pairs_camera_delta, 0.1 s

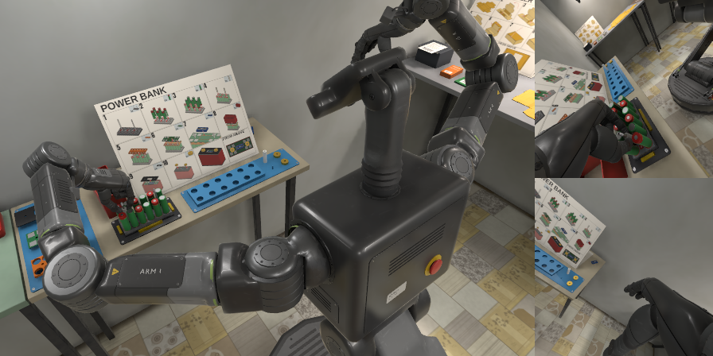R 270 -286 930, 2 74 67, -56 -55 62, 96, tips 15 -12 123, 21 106 124, 4 106 125, -13 107 122, -28 104 102. L -376 78 938, 2 74 68, -83 39 -40, 1, tips 15 -36 124, 16 -57 125, 6 -45 62, -10 -43 56, -22 -42 51. Base. Camera 761, -2 -74 -67

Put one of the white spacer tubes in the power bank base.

R: rotation rx=+0.0 ry=+0.0 rz=+0.0 | L: position x=+0 y=+4 z=+4 rotation rx=-0.1 ry=+0.0 rz=+0.1 grip=-1 thumb thumb_x=+1 thumb_y=-9 thumb_z=-3 index index_x=+2 index_y=+10 index_z=-3 middle middle_x=+0 middle_y=+0 middle_z=+0 ring ring_x=+0 ring_y=+0 ring_z=+0 little little_x=+0 little_y=+0 little_z=+0 | base forward=+0 left=+0 turn_left=+0.0
